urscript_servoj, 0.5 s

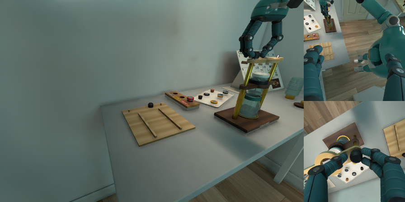R joints 88 66 -55 60 87 -103 -69, 572 -413 1033, 0 0 -100, 12 99 0, 28, tips 0 -23 145, 12 22 146, -12 22 146. L joints 112 55 -29 77 -49 107 -100, 380 85 1382, -16 -67 -72, -98 5 17, 126, tips 0 75 145, 12 -74 147, -12 -74 147. Torso joints 468. Base. Head -9 24. Camera 199 -14 1052, 90 -14 -41, -15 -99 0
servoj([1.5354, 1.1574, -0.9682, 1.0548, 1.5160, -1.7940, -1.2126]) # right
rq_move(199) # right
set_thumb([0.000, -0.023, 0.145]) # right
set_index([0.012, 0.022, 0.146]) # right
set_middle([-0.012, 0.022, 0.146]) # right
servoj([1.9550, 0.9563, -0.4994, 1.3427, -0.8519, 1.8647, -1.7540]) # left
rq_move(0) # left
set_thumb([0.000, 0.075, 0.145]) # left
set_index([0.012, -0.074, 0.147]) # left
set_middle([-0.012, -0.074, 0.147]) # left
set_torso([0.468])
set_base([0.000, 0.000, 0.0000])
set_head([-0.1501, 0.4195])

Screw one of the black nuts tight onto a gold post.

servoj([1.5329, 1.1421, -0.9509, 1.0419, 1.4985, -1.8017, -2.3024]) # right
rq_move(203) # right
set_thumb([0.000, -0.021, 0.145]) # right
set_index([0.012, 0.020, 0.146]) # right
set_middle([-0.012, 0.020, 0.146]) # right
servoj([1.9537, 0.9560, -0.4996, 1.3429, -0.8520, 1.8643, -1.7545]) # left
set_base([0.000, 0.000, -0.0002])
